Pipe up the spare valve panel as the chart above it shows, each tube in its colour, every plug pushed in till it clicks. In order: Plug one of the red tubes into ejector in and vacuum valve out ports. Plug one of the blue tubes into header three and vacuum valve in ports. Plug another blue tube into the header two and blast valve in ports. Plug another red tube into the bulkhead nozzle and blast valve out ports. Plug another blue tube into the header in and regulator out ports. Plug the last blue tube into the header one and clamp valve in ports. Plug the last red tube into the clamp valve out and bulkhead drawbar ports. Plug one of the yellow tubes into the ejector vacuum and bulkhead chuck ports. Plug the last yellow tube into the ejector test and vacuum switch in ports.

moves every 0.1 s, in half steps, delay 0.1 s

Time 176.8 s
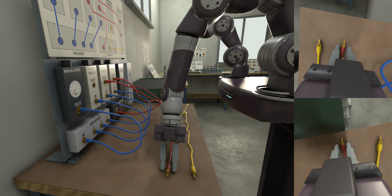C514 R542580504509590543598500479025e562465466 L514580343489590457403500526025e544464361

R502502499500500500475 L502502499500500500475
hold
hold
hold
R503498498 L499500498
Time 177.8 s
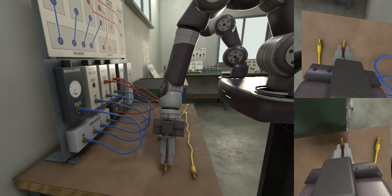C514 R539570504504590544599500489011e564458464 L510570345484590460406499534011e547457360

R453416500500460500500 L459406525504534502500
R444412501499452498500 L451400528506540501500
R440414502499448498500 L445400530505546504500
R440418502500448500500 L442404532505548504500
R440422499500448500500 L441410535506550505500
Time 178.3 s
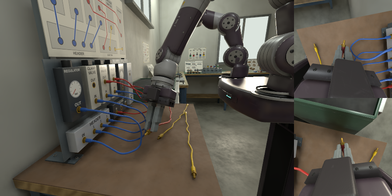C514 R525550504487590542596500530011e570443461 L498546353470591472424494565011e557439357

R440426499500448500500 L440416536508552504500
R440426499500446500500 L438420537508554504500
R440430499497446500500 L437428539506554505500
R440434499497446500500 L437436539506554505500
R440438499500446500500 L441446538506554505500
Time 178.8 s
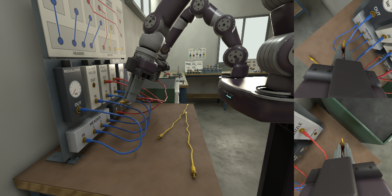C514 R509531504470590531571500570011e573434461 L481527363459591496462487592011e558430354

R440440496500446500500 L442456539506554505500
R442444495498446501500 L442466539506554505500
R446450494498448501500 L445476537506552505500
R450456496500452503500 L450484534506548505500
R463466497501462502500 L464490526505538504500
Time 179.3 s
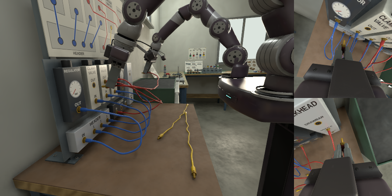C514 R493517503459590514532500595011e571435464 L466519374459589521508481598011e550433353

R476478498500476500500 L478494518504524502500
R489486498500488500500 L491496509504514502500
L500498503501506502500
hold
R504498499500498500500
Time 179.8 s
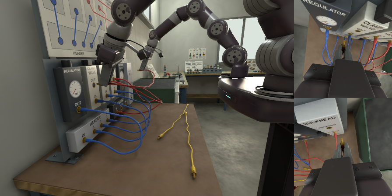C514 R490514503457590509521500598011e570436465 L463518377461588528520479596011e547435352

hold
R502498499
hold
L500500507
L495504524
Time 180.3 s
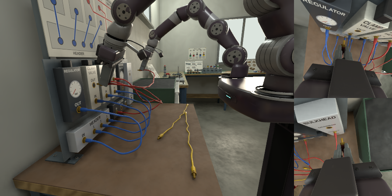C514 R490514503457590509520500598011e570436465 L462518378461588528520479596011e547435353

L490508537499502498500
L489512543
L489510540
L489506533
L488502524
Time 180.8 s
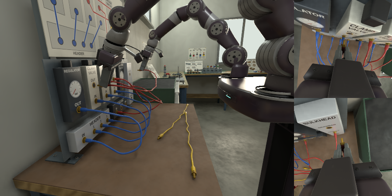C514 R490514503457590509520500598011e570436465 L459521387462588527521480596011e542439357

L486502515
L486500508
L485498503
L484498502
L484498502
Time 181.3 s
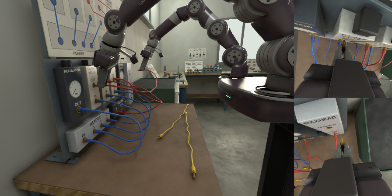C514 R490514503457590509520500598011e570436465 L455521390462589527521479596011e539442359

L482498503
L480502502
L475502503
L472502503501500502500
L466502505
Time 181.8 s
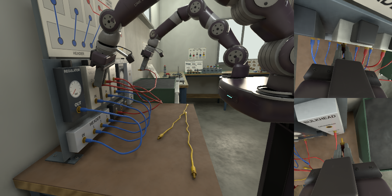C514 R491514503457590509520500598011e570436465 L452521391464589528521479595011e535445360

L460502507
L460502507
hold
L471502504
L480502502
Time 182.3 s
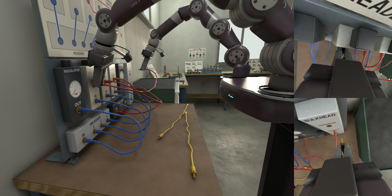C514 R491513503457590509520500598011e570436465 L451521391466590527521479595011e533447360

L490502500
L503502498
L508502497
hold
hold
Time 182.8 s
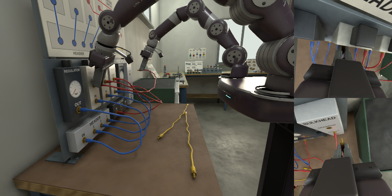C514 R489514503457590509520500598011e570436465 L451521391462588528521479595011e536444359

hold
L505496496
hold
hold
hold
L505496496500500500514
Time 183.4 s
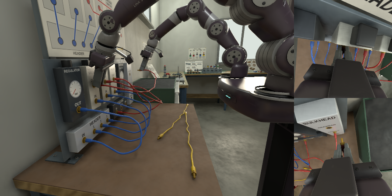C514 R490514503457590509520500598011e570436465 L451521391462588528521479595011e537444359

hold
hold
hold
L502500499
L504498499
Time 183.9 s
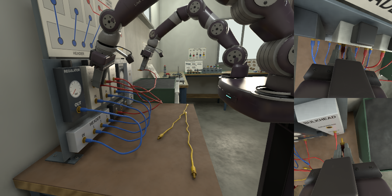C514 R490514503457590509520500598011e570436465 L452521391462588528521479595025e537444359

L511494495500498500500
L518484487500496500500
L528476474499490498500
L541478461496478498500
L552486450493466497500
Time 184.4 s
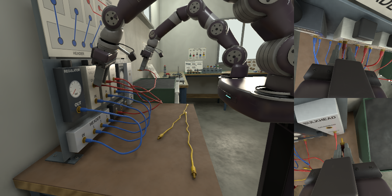C514 R490514503457590509520500598011e570436465 L456518387461589525515480597025e543438358

L565502443492456496500
L573518444492450496500
L578534454490446497500
L581546466489446495500
L584556476491446494500
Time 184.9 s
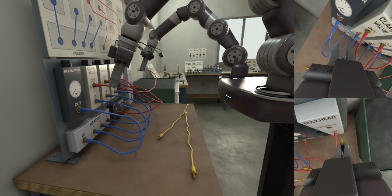C514 R490514503457590509520500598011e570436465 L476523373458591498469488594025e555431358

L587568487491446494500
L588576498490448497500
L585580508492452496500
L582584517492454496500
L575584522493458497500
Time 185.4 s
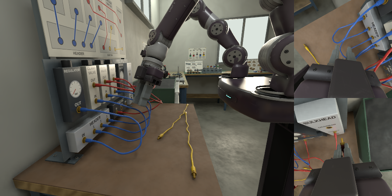C514 R490514503457590509520500598011e570436465 L496541372467591475433496574025e556438367

L566578524495464496500
L554564520498470497500
L538542515499480498500
L523524508500490500500
hold
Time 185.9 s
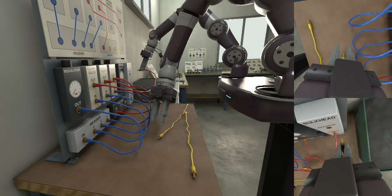C514 R490514503457590509520500598011e570436465 L510558378476590462415500553025e553447377

L504502499502498499500
hold
hold
R489506488
R476514478501500502500
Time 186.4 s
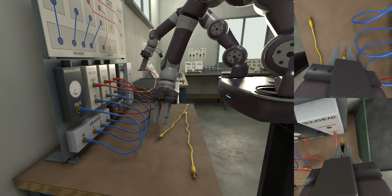C514 R490514503457590509520500598011e569436465 L510558378477590463415500553025e552447377

R471518469
R469518468
R473516473500502503500
R476512480
R477504489
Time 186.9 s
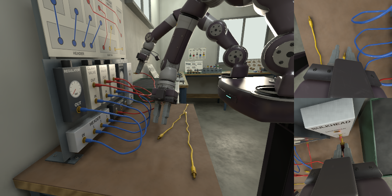C514 R481520496456589509521500598011e564440463 L510558378477590463415500553025e553447377

R479500495
R483498500
R484498502
R484498502
R482496503
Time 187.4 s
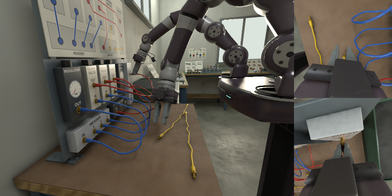C514 R476520496456589509521501598012e560443464 L510558378477590463415500553025e553447377

R479498505
R476498505
R472498506
R466498507
R460500509
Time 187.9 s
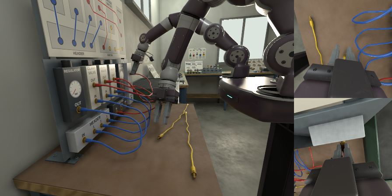C514 R474520496458591508521501598011e557447465 L511558378477590463415500553025e552448377

R458500510
hold
hold
R471500508
R482500506
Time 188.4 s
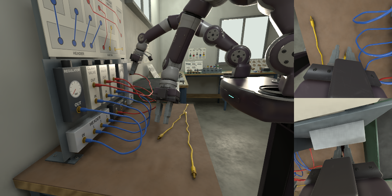C514 R473520496460591508521501598012e555449465 L511558378477590463415500553025e552448377

R494500502
R503500500503500508500
R504500499
R503500498
hold
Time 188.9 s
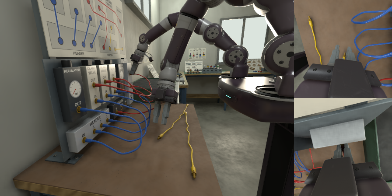C514 R473520496456590509521500598011e558445464 L510559378477590463415500553025e552447377

hold
R503500498500500500514
L503500500
R504494499 L504504505
R506488498 L503506508
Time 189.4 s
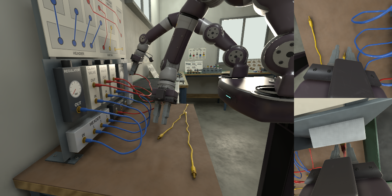C514 R474520496456590509521500598025e559445464 L510559379477590463415500553025e552448378

R518482497501504502500 L504506509
R531480495501510502500 L503508510
R551482495500520500500 L503510510
R569490497500532500500 L505510511
R586506499500544500500 L505508511
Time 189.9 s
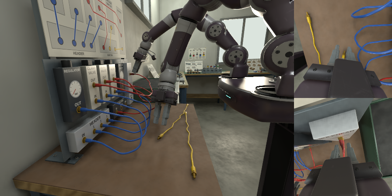C514 R484517496457589516535500594025e566437461 L511562382477590463415500553025e552450380

R599520500499552498500 L503508510
R603530499499556498500 L503508510
R602536501500558497500 L504508512
R603544499500558497500 L504510512
R605550498502558499500 L503510510
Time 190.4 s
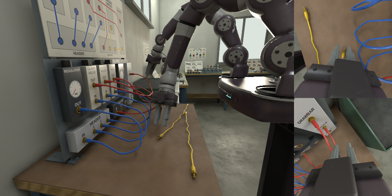C514 R510525497470589533575501566025e577430455 L512564385477590463415500553025e551453383

R605554498502556499500 L503508510
R605558498500556500500 L504508512
R605566498500556500500 L504510512
R604572497499556498500 L504510512
R601574496499556498500 L503508510
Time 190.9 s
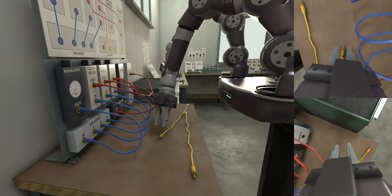C514 R537542496490590543598501521025e579434455 L512567389477590463415500553025e551455386

R601576496502556499500 L503508510500502500500
R597580494502552499500e483544517 L503508510
R591580493500550500500 L504508512
R584578493500546500500 L503508510
R573566494500538500500 L503506508
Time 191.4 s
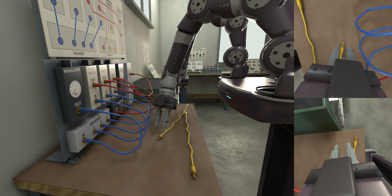C514 R561564496511590543597501475025e576447459 L512569392477590463415500553025e551458388

R553546494500526500500 L504504505
R531526495500516500500 L504502502
R514510495500508500500
R505502496
hold
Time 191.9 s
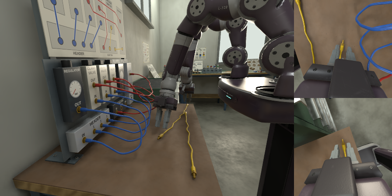C514 R569571495517590540592500461025e576453462 L513570393477590463415500553025e551459389

hold
R500506497 L500508497501500502500
R502516496 L501520494
R502526496 L501530494
R500530497500498500500 L501536494500502500500
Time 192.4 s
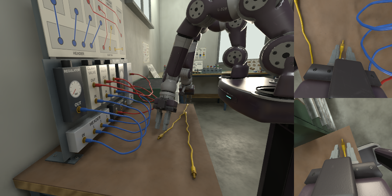C514 R569576495517590540592500461025e575456462 L513575392476590463415500553025e550462390

R500526497 L502532496
R500520497 L502524496
R500512497 L503514498
R502508496 L502508499
hold
